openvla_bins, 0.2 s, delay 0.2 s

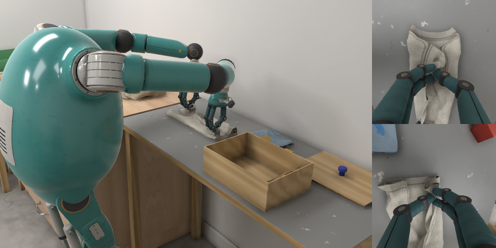R 108 14 1576, -16 95 28, -79 4 -61, 0, tips 0 -8 145, 12 5 146, -12 3 145. L 9 -81 1759, -11 94 33, 80 -11 59, 0, tips 0 7 145, 12 -4 146, -12 -5 146. Base. Camera 677, 1 -92 -40

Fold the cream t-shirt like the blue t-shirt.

128 129 129 128 128 128 0 128 128 128 128 128 128 128 128 128 128 128 128 127 128 129 0 128 128 128 128 128 128 128 128 128 128 128 128
